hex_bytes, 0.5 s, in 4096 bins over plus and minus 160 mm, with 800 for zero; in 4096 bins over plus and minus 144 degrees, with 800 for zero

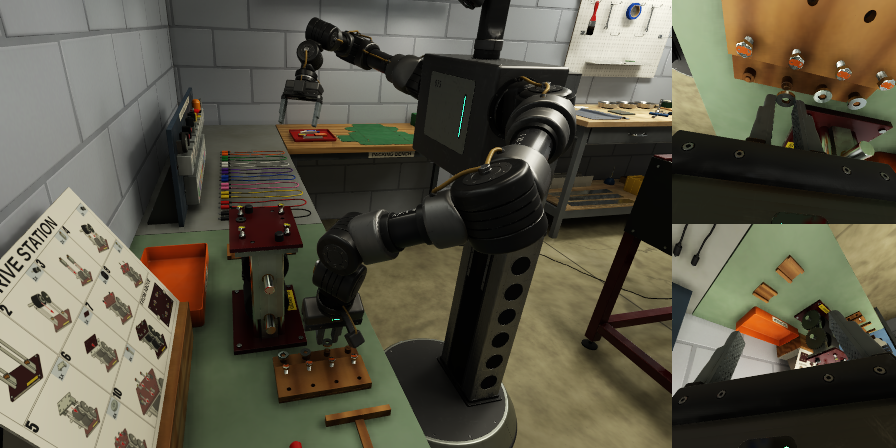R -108 271 1296, -15 88 -45, 95 0 -31, 100. L 6 582 670, -8 94 33, -97 0 -23, 21. Camera 1394, 2 43 90, 100 -4 0

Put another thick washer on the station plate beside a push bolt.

8008008008008008001824897F2316800800800E93
